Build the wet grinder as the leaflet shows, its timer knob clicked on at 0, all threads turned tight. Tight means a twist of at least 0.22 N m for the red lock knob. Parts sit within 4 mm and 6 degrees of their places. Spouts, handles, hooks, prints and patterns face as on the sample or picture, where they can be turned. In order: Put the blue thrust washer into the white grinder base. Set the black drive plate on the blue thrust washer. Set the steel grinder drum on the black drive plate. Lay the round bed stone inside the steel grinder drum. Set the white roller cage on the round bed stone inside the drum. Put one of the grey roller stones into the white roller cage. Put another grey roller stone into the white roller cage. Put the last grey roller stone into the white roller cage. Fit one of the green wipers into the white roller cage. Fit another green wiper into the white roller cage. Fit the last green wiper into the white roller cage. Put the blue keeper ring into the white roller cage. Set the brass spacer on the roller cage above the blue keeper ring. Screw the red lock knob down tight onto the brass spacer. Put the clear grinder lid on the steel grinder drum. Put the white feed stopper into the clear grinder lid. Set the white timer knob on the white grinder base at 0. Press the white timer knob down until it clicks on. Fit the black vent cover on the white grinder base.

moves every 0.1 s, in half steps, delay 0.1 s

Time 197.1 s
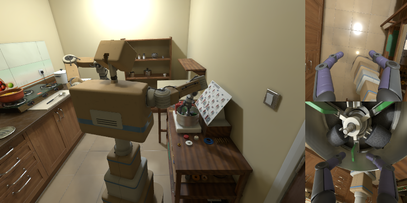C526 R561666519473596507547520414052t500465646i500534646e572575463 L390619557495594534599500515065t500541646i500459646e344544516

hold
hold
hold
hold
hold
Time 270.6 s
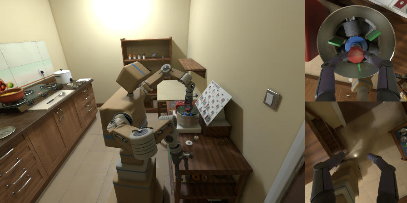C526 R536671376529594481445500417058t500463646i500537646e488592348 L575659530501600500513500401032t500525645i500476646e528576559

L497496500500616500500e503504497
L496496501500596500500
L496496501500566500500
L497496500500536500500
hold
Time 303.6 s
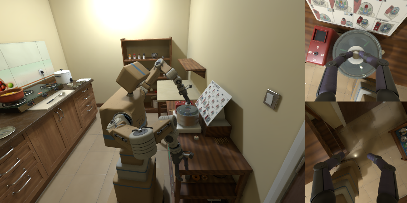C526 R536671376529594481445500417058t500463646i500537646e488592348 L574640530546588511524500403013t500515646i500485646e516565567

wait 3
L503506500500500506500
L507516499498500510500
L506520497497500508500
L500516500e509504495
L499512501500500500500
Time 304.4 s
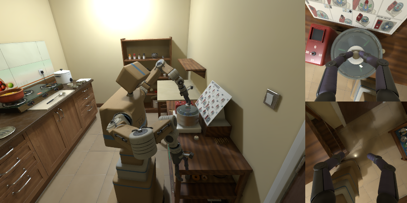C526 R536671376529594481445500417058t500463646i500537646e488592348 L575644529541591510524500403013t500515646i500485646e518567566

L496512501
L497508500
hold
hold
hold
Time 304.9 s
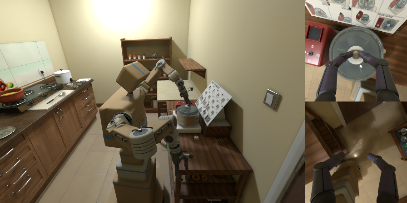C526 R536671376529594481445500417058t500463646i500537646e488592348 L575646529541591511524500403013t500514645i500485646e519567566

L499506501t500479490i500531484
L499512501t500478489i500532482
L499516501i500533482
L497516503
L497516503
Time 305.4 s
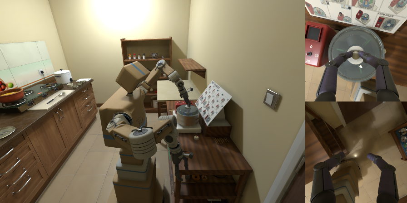C526 R536671376529594481445500417058t500463646i500537646e488592348 L575647529542590511524500403012t500514645i500485646e519568566

L497514503
L497504503
L497494503
L497494503
hold
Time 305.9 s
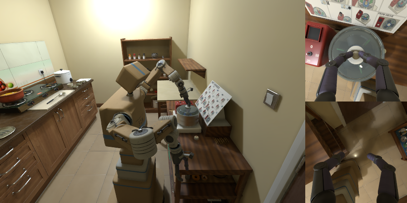C526 R536671376528594481445500417058t500463646i500537646e488592348 L575646529541591511524501403012t500514645i500485646e519567566

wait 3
Lt500484493i500524489
Lt500495498i500507497
Lt500501500i500499500
Lt500503500i500497500
Lt500505500i500496500
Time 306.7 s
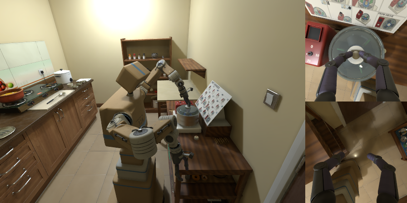C526 R536671376529594481445500417058t500463646i500537646e488592348 L575646530541591511524501403016t500516646i500483646e519567566

Lt500510500i500491500
Lt500508500i500493500
hold
hold
hold
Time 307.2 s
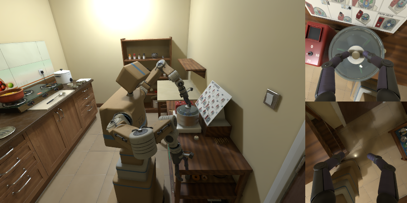C526 R536671376529594481445500417058t500463646i500537646e488592348 L575646530541591510524500403034t500526646i500475646e519567566

hold
L499496501
L499494501
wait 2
L497494500t500502500i500498500
L497478500t500509500i500491500
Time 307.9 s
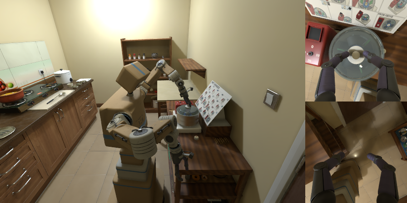C526 R536671376529594481445500417058t500463646i500537646e488592348 L575646530541591511524501403034t500526646i500475646e519567566

L499462496
L504454469500500503500
L509456437498502504500
L510470411498502504500
L509490401498502504500
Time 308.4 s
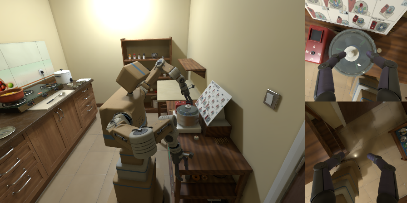C526 R536671376529594481445500417058t500463646i500537646e488592348 L577637520539592509523500403052t500534646i500466646e519563555

L505510400498502507500
L502526402498502507500
L500542412497502506500
L500556421497502506500
L501570434497504506500
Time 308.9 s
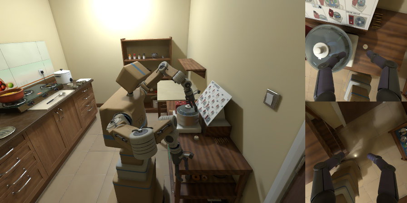C526 R536671376529594481445500417058t500463646i500537646e488592348 L578643495533594508522501402052t500535646i500466646e525569531

L502580446497504506500
L504588461497502506500
L508594473497502506500
L513598488
L516598499497502503500
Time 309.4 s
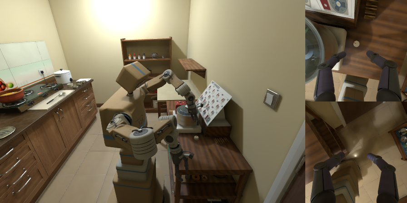C526 R536671376529594481445500417058t500463646i500537646e488591349 L580666483528596506519501402052t500535646i500466646e532585522

L518592511497502503500
L521582516
L516560515499500501500
L509542513
L503518506
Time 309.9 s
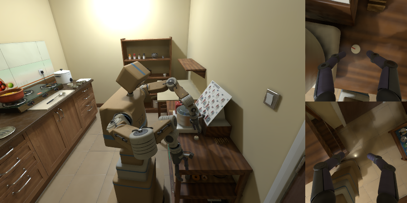C526 R536671376529594481445500417058t500463646i500537646e488591348 L585688485525597505519500402052t500535646i500466646e537598521

hold
hold
hold
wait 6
L497516503500498500500
L497536503
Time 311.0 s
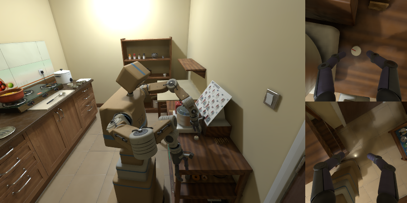C526 R536671376529594481445500417058t500463646i500537646e488591348 L586690485526597505519500402052t500535646i500466646e537599521

L497546503500498500500e507546493
L497546503e509554497
L497538503
L497524503
L499510501
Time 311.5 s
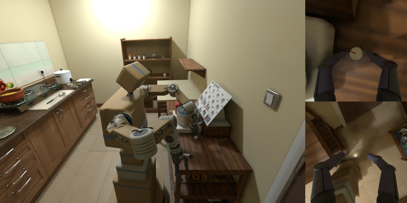C526 R536671376529594481445500417058t500463646i500537646e488592348 L585701485525597505520500402052t500535646i500466646e539609521

hold
hold
hold
Lt500495500i500505500
hold
Li500505500
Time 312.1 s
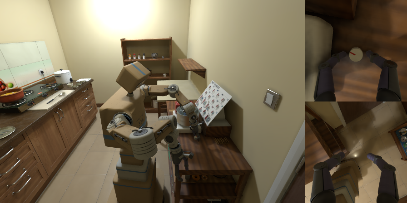C526 R536671376529594481445500417058t500463646i500537646e488592348 L586702485525597505520500402045t500531646i500469646e539609521

Lt500496500i500505500
Lt500496500i500505500
Lt500496500i500505500
Lt500496500i500505500
Lt500496500i500505500
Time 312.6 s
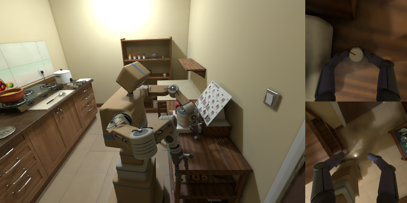C526 R536671376529594481445500417058t500463646i500537646e488592348 L586702485525597505520500402033t500525646i500476647e539609521

Lt500492498i500512496
Lt500474489i500538481
Lt500459476i500554459
Lt500456471i500557452
Lt500456471i500557452
Lt500457472i500558452
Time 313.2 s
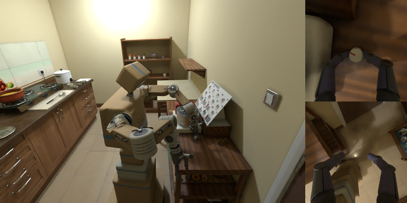C526 R536671376529594481445500417058t500463646i500537646e488592348 L586702485525597505520500402027t500522644i500478645e539609521

Lt500458473
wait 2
L497480503
L497460503
L496434501
L497414500
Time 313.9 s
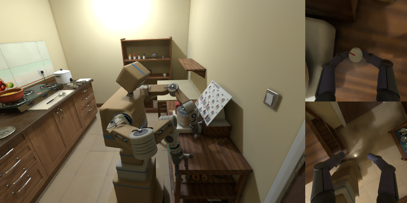C526 R536671376529594481445500417058t500463646i500537646e488592348 L585695485526597505520500402027t500522644i500478645e538604522

L496398498
L494392497
L493388501
L491390505
L491394519
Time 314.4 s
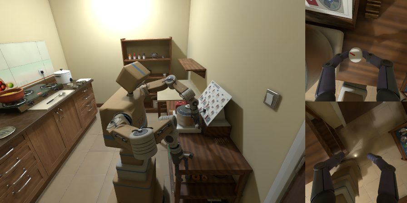C526 R536671376529594481445500417058t500463646i500537646e488592348 L585667484526596505520500402027t500522644i500478645e534587523

L492398535e470436514
L492406556e471436533
L493414572e476444547
L494428585e477450560
L494440593e475456564
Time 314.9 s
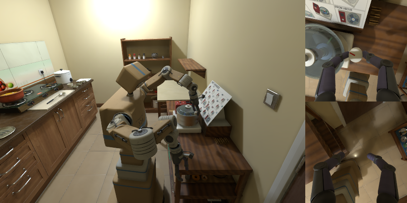C526 R536671376529594481445500417058t500463646i500537646e488592349 L583644499526596505520500402027t500522644i500478645e526571535

L493450602
L493456602
L492462606
L491466604
L488468601
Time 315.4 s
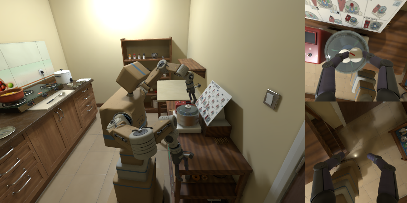C526 R536671376529594481445500417058t500463646i500537646e488592348 L581633525526597505520500402027t500522644i500478645e519564555

L485470593
L486478573
L490486548
L495492524
hold
